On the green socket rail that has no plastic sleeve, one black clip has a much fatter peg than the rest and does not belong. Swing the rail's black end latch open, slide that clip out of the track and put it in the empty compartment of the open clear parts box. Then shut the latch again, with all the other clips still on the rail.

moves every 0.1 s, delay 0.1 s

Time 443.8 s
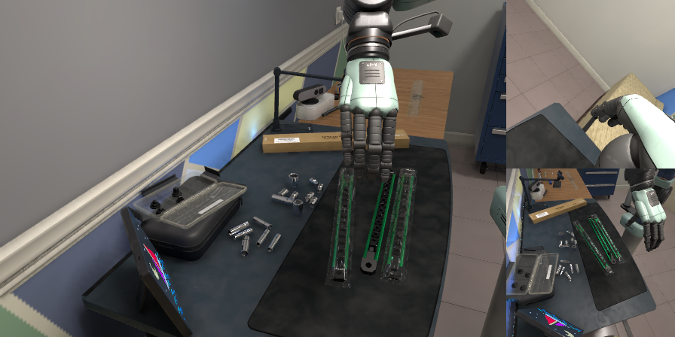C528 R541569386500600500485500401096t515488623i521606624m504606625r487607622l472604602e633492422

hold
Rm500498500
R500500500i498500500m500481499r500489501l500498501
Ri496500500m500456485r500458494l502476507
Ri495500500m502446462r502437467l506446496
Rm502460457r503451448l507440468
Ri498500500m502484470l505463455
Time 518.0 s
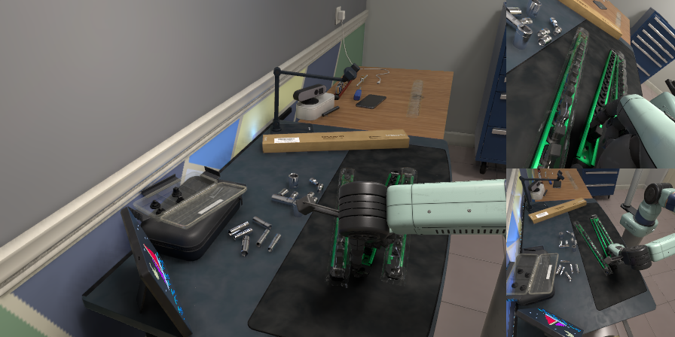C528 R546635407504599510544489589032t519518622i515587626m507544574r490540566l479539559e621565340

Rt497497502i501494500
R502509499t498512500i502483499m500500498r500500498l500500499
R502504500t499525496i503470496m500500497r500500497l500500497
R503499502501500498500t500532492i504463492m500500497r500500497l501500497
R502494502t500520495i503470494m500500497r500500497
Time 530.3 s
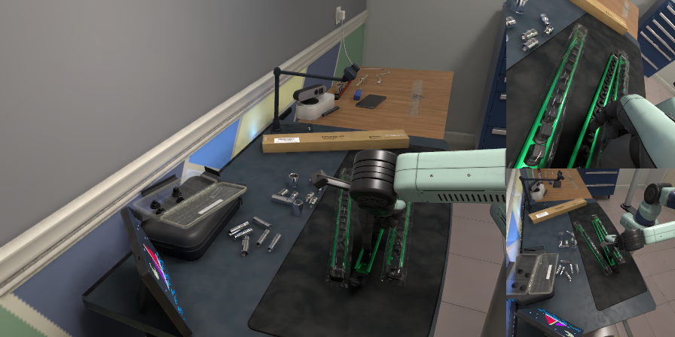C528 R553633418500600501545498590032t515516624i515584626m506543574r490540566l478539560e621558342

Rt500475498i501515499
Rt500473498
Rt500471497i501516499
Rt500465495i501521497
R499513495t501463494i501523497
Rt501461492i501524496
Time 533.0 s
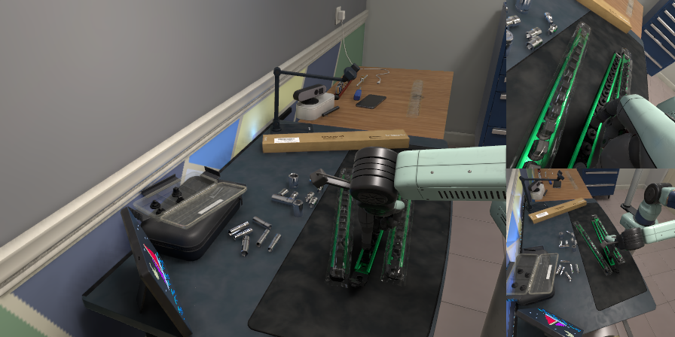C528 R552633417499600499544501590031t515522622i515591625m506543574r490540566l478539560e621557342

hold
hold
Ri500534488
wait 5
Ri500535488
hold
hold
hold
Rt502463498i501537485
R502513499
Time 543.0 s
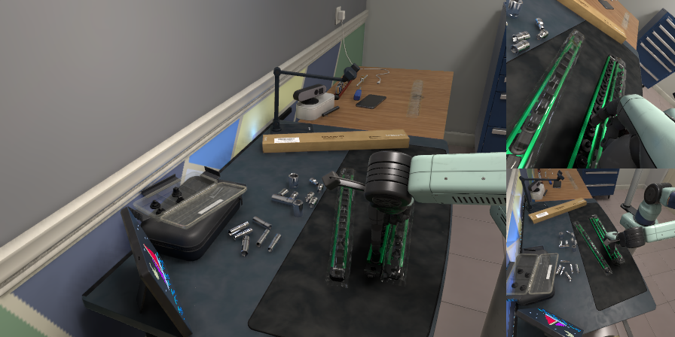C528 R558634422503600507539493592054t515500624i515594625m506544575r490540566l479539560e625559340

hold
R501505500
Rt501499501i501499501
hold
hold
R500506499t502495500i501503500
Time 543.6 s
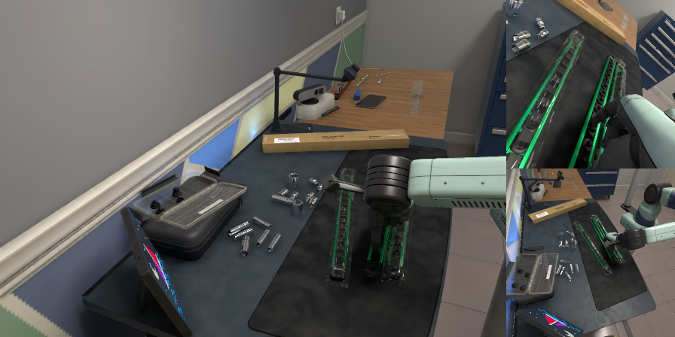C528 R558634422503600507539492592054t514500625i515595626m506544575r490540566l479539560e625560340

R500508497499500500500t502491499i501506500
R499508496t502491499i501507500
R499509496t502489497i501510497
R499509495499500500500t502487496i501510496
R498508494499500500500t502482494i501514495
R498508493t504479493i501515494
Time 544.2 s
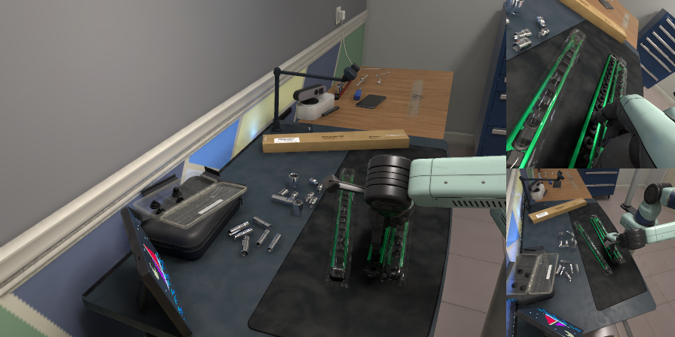C528 R558635421502600506539494592056t514500626i515598626m506544575r490540566l479539560e625559340

R498508493t505476493i501516494
R498508494t505474492i501516493
Rt504473491i501517493
Rt503472490i500518492
Rt503470490i500519492
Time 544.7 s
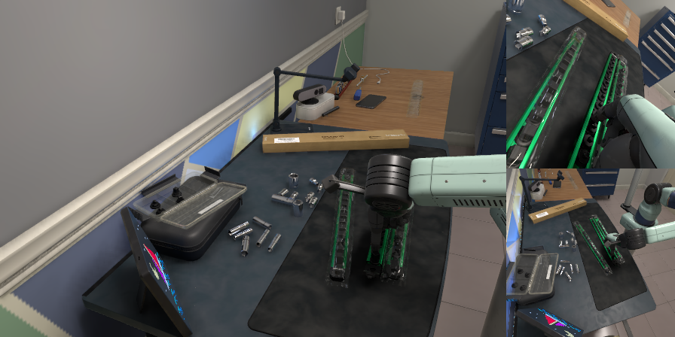C528 R558635420502600505539495592056t516501625i516600626m506544575r490540566l479539560e625558340

Rt505469489i500520491
Rt505468489i501520491
Rt504467487i500521490
Rt504465486i500522489
Rt503463485i500523489
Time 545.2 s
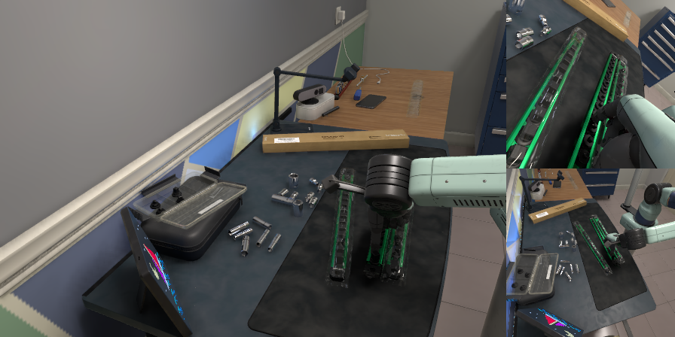C528 R558635420502600505539494592056t516502626i516600626m506544575r490540566l479539560e625559340

Rt504461483i500524488
Rt501459482i500525488
Rt501458480i500526487
Ri500527486
Rt502457480i501528486
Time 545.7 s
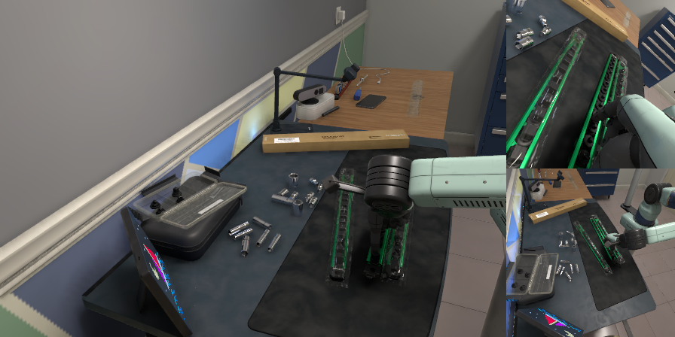C528 R558635420502600506539494592056t516501626i515600626m506544575r490540566l479539560e625559340

Rt502457479i501529485
Ri501530484
Ri501531483
Rt502457479i501532482
Ri501532482
Ri501533482
Rt503457479i501533481
Rt503457480i501533481
Ri501533481
Ri501533481
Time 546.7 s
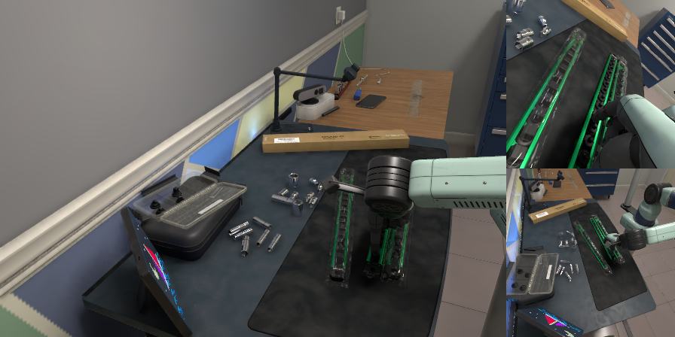C528 R557635420502600506539494592056t516502627i515601625m506544575r490540566l479539560e625559340

Ri501533481
Ri501533481
Ri501533481
Rt504457480
Ri501533481
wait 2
R500507500t500484495i499505497
R501505502501500499500t499492497i499497499
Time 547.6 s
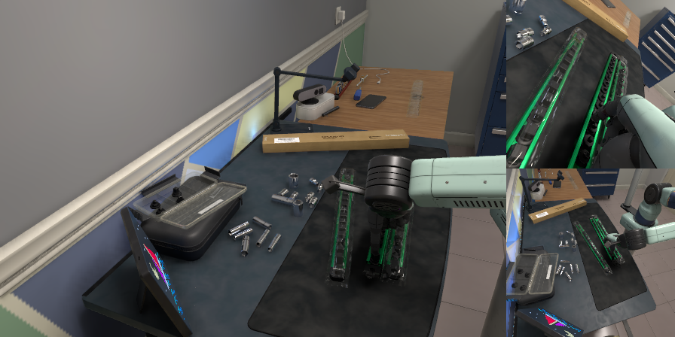C528 R557635420502600505538495592056t516502627i515601625m506544575r490540566l479539560e625559340

R501502504t499494498i500496500
R502499504
R501494504499501500500
R501488503497501501500t501505500i501492501m500500499r500500499l500500499
R500483501496500502500t501519501i501480501m500500497r500500497l500500498
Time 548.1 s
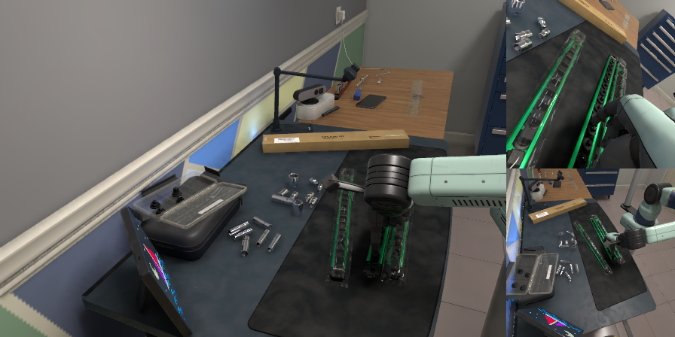C528 R558633421502600505539494592056t515498625i515594626m506544574r490540566l479539559e625558340

R499483498495500502500t501524500i501475500l501500497
R498488495496500502500t501532496i502469495m500500497r500500497
R497494493t499496499i499503499m500500502r500500502l500500502
R496498491498500501500t499499499i498502500r500500503
R495499490t500504499i500495500m500500502r500500502l500500502
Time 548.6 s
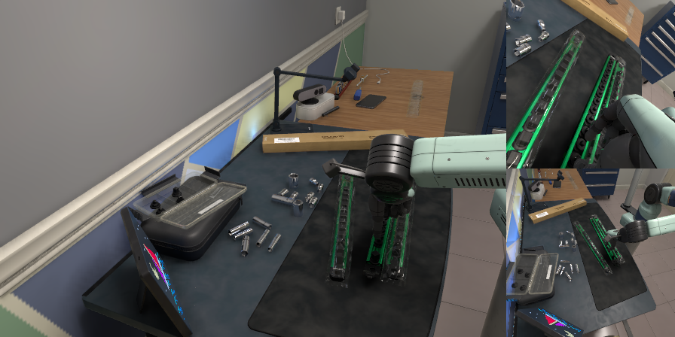C528 R557628419500600500539500592025t515518625i515573625m506544573r490540565l479539559e626552341

R495500489497500501500t502524494i503476494m500500498r500500498l500501498
R495500488497500501500t500503500i500497500m500500501r500500501l501500500
R494501488496500502500t499494502i498510502l500500501
R494501488495500502500t499489503e501497501
R494501489494500503500
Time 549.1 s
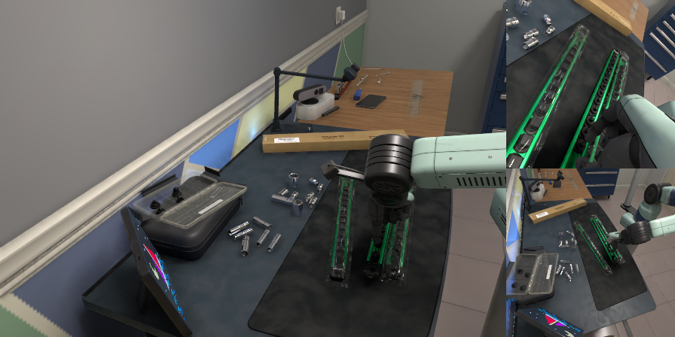C528 R555629414498600496539505592016t515525624i515568625m507544575r490540566l478539559e627551342

R495501489494500503500
R496501490494500503500
R496501491493500503500
R496501492493500503500
R497501493494500503500
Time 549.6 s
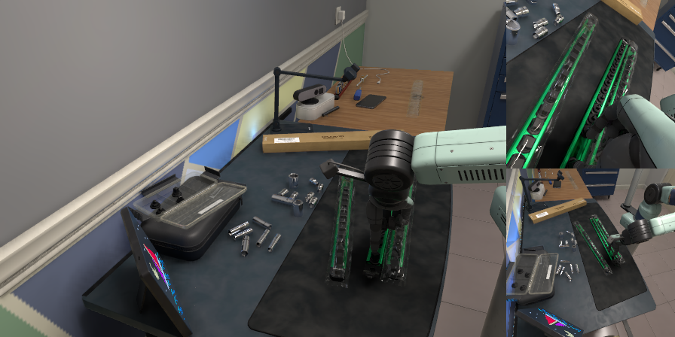C528 R553629410494599486539515591018t515523624i515570625m507544575r490540566l478539560e627547343

R498501495495500502500
R498501496496500502500
hold
hold
hold
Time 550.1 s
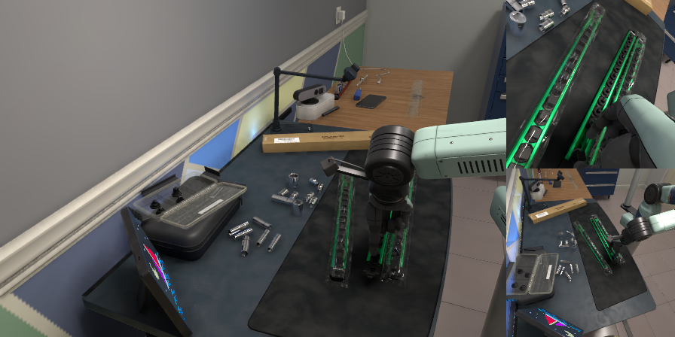C528 R552629408492598481538521590018t515523624i515570625m507544575r490540566l478539560e627545344

hold
R500504500499500500500
R501507501
R500511500499500501500
R500512500499500501500
R500513499
R500512498
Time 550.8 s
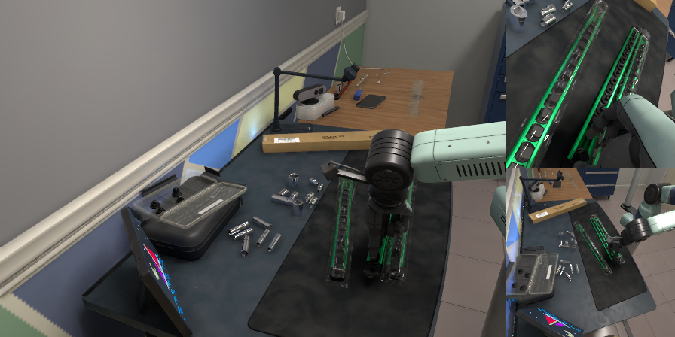C528 R552633408491598480538522590018t515523624i515570625m507544575r490540566l478539560e626546344

R499510496
R498509493
R497510491t500501500
R496510489i500502501
R496510489i500503501
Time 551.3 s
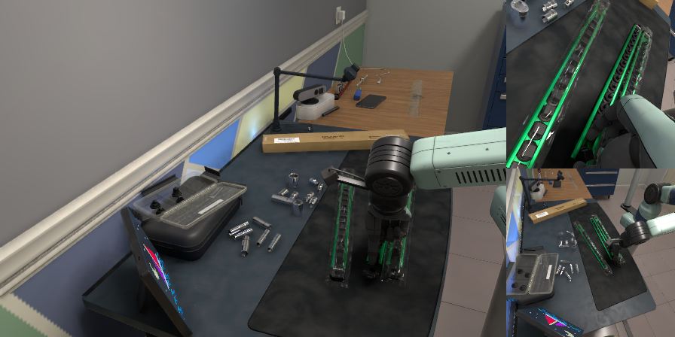C528 R552634407491598481538521590017t515523625i515567624m507544575r490540566l478539560e626547344

R496509489i500504502
R497509491i500505502
hold
hold
Ri500506502
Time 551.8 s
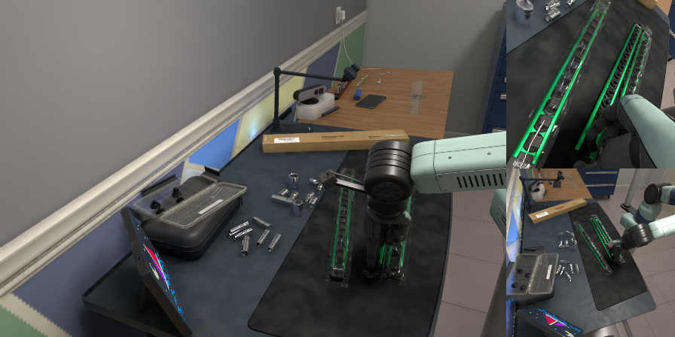C528 R551634405491598481538521590017t515524625i515567625m507544575r490540566l478539560e626548343

Ri500507502
hold
R499511495i500508502
R499514493497500500500
R498517492496500501500i500509502
R498519490
R497521488495499501500i500509502
R497521486
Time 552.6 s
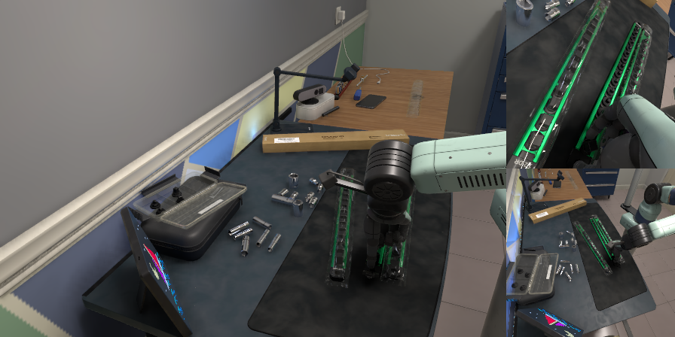C528 R550634404491598481539521590018t515524625i515569625m507544575r490540566l478539560e626548343

R497522486i500508502
R497522487
R498522488494499501500i500505502
hold
Ri500503502
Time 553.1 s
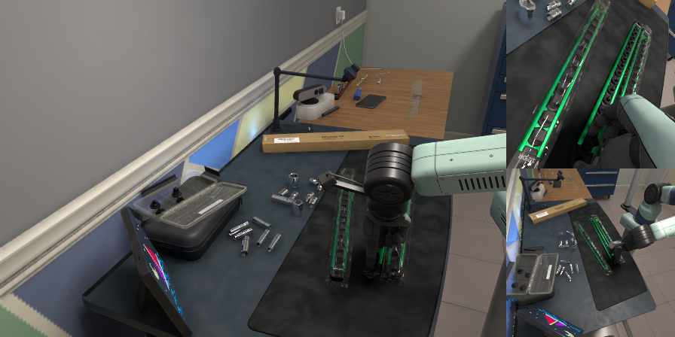C528 R550634403490598482539521590020t515524625i515574625m507544575r490540566l478539560e627548343

Ri500502502
Ri500501503
R498522488i500500503
R497523486i500499502
R499501500500500500500
R500501500i501497501
Ri501495501
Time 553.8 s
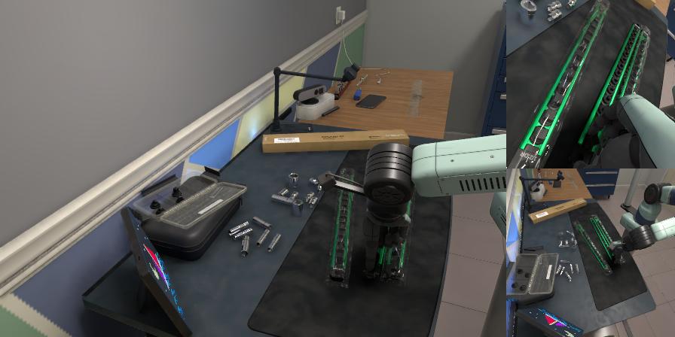C528 R550633403491598484539518591021t515524625i514575627m507544575r490540566l478539560e627549343

Ri501495500
Ri501495499
hold
R499501499i501496499
Ri500497499
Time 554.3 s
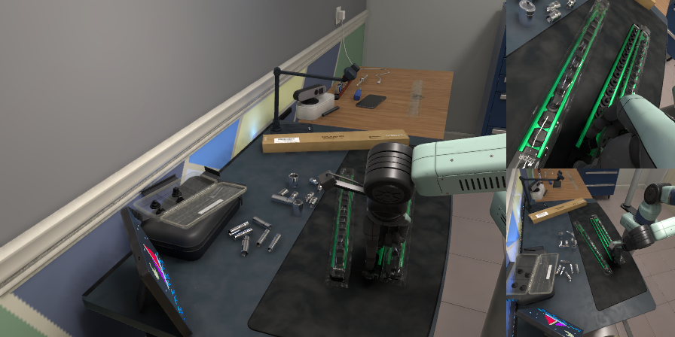C528 R550634403491598482539520590018t515524625i516570626m507544575r490540566l478539560e627548343

Ri500497499
Ri500498499
Ri500499499
hold
R500499500t500495500i499506499
R500495501i499507499
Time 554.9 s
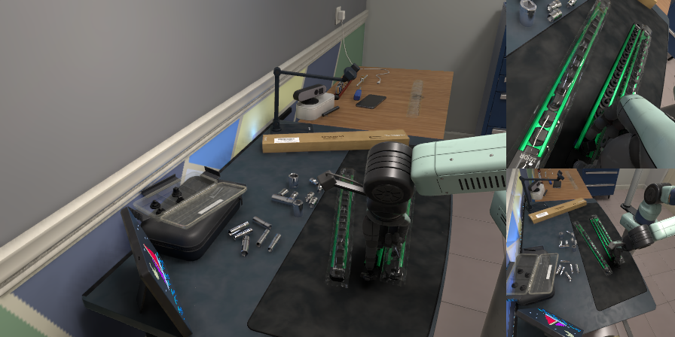C528 R550634403490598482539520590019t515523625i515569625m507544575r490540566l478539560e627548343

R501490501501500500500t500494500i500508500
R500483500504500498500t500489500i500512501
R499479497508500496500
R493479486513500493500
R488483475517499490500
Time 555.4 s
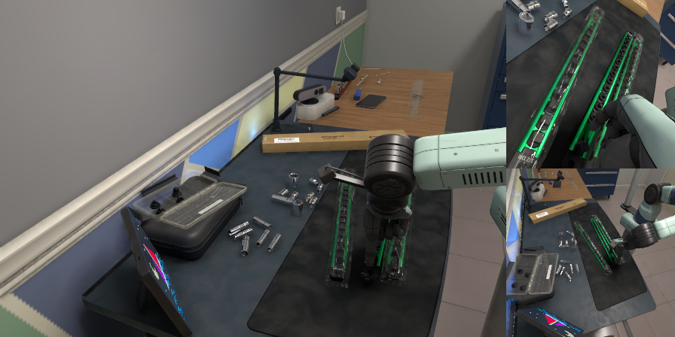C528 R549627402494599489539512591039t515510625i515584625m507544575r490540566l478539560e628548342

R483488465520499489500
R482494462521500489500e490541491
R484503467520500490500e488542493
R489512476517500492500e488540495
R494517488511500495500
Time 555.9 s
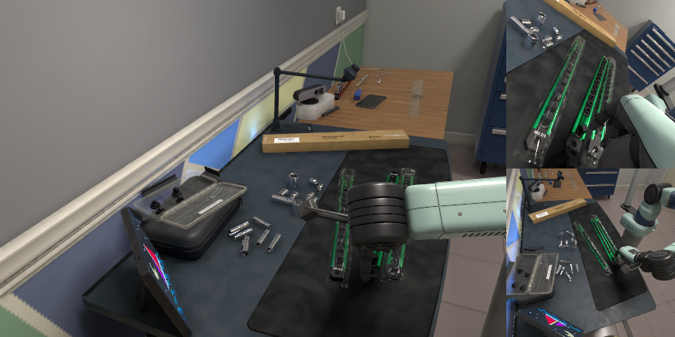C528 R544625390507598518538481590040t515509625i515584625m507544575r490540566l478539560e625564339

R499518497
R502512505501500499500
R505505510
R506497513
R506491513
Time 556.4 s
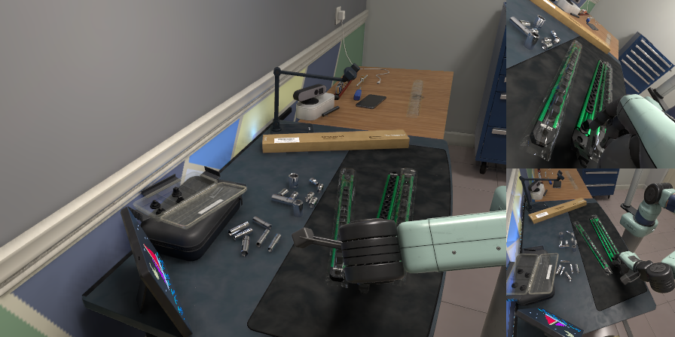C528 R545630391510597522537476589040t515509625i515584625m507544575r490540566l478539560e624568338

R506488514
R506487514
R507488515
R507490515
R507493515
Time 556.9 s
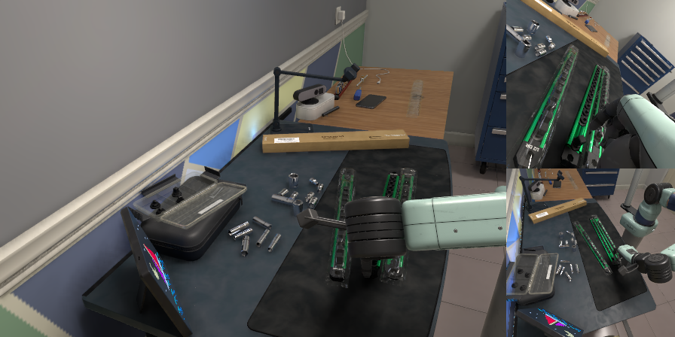C528 R547625397510597522537476589040t515509625i515584625m507544575r490540566l478539560e626564338

R506495512
R504497508
R502497503
R499493500
R499487498
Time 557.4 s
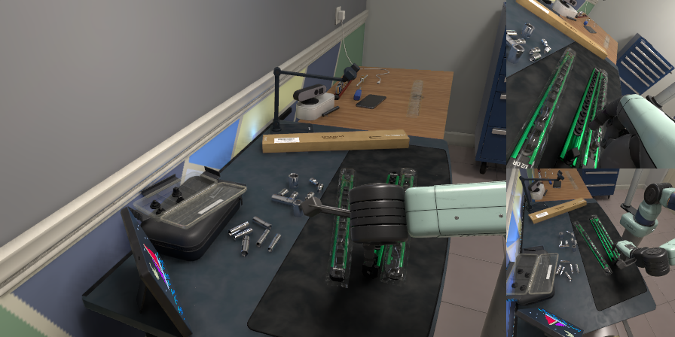C528 R548623401510597522537476589040t515509625i515584625m507544575r490540566l478539560e627563338

R500482500
R503482506499500500500e503492501
R509489520497500502500
R515500533495500503500
R519515540492500504500
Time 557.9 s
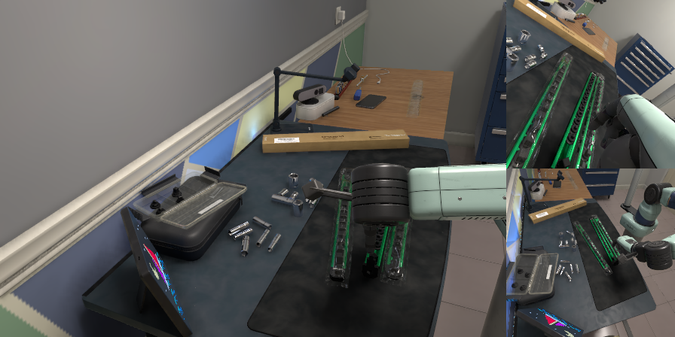C528 R550618405508598520538479590040t515509625i515584625m507544575r490540566l478539560e628558339

R519526539491500504500
R515532531490500504500
R510530521492500504500
R505520511495500503500
hold
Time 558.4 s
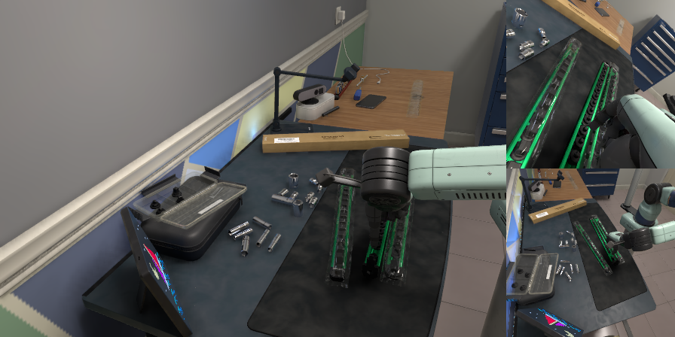C528 R555629417503600507538492592040t515509625i515584625m507544575r490540566l478539560e626555341

hold
R500501500
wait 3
R500505499498500501500
R500510498
R500514498
